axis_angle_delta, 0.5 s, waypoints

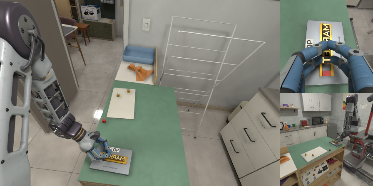R 561 -80 62, -11 -70 -70, -99 4 12, 0, tips 18 -3 146, 18 7 146, -18 15 146, -18 -16 146. Base. Camera 298 -204 730, 74 0 -68, 9 -99 10

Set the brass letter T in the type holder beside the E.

position: -0.3 -0.2 -0.5; rotation: -0.01 -1.00 0.01 6.6; thumb: 0.0 1.3 -0.7; index: 0.0 -1.9 -1.0; middle: 0.0 -2.0 -0.8; ring: 0.0 1.9 -0.8
